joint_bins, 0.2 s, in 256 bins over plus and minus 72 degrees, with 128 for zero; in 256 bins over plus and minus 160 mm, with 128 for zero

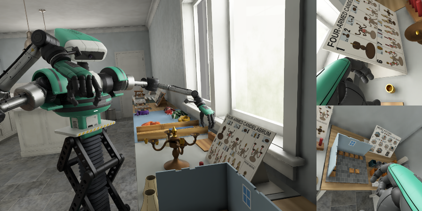R joints 47 70 -10 115 77 -95 20, 436 -335 463, -1 0 -100, 98 18 -1, 40, tips 15 9 117, 15 85 118, 6 43 74, -10 40 66, -22 39 59. L joints 63 75 -77 71 113 -43 -42, 511 496 176, 0 0 -100, -92 40 0, 42, tips 15 -18 124, 24 -75 125, 7 -76 125, -10 -41 65, -22 -39 59. Torso joints 361. Base. Camera 957 -727 538, -54 83 -16, 84 54 -8

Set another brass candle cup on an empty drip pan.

128 128 128 128 128 128 128 108 128 128 128 128 128 128 128 128 128 128 128 128 128 128 128 125 128 123 132 116 141 150 113 128 128 128 128 128 128 128 128 128 128 128 128 128 128 128 128 128 128 128
